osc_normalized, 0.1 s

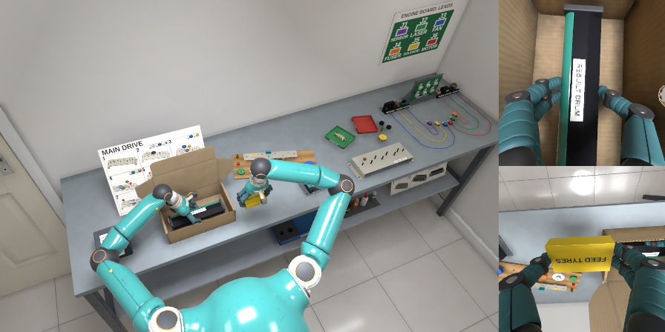R 458 -205 166, 19 1 -98, 0 100 1, 83, tips 0 -52 146, 12 48 146, -12 48 146. L 559 12 32, 0 -46 -89, -100 -1 0, 49, tips 0 31 145, 12 -36 146, -12 -35 146. Base. Camera -315 150 1345, 60 -26 -76, -39 -92 1

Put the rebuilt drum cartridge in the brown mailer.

[0.000, 0.000, 0.000, 0.000, 0.000, 0.000, -0.08, 0.000, 0.000, 0.000, 0.000, 0.000, 0.000, 0.000, 0.000, 0.000, -0.003, 0.003, -0.004, 0.000, 0.000, 0.000, 0.45, 0.000, 0.000, 0.000, 0.000, 0.000, 0.000, 0.000, 0.000, 0.000, 0.000, 0.000, 0.000]
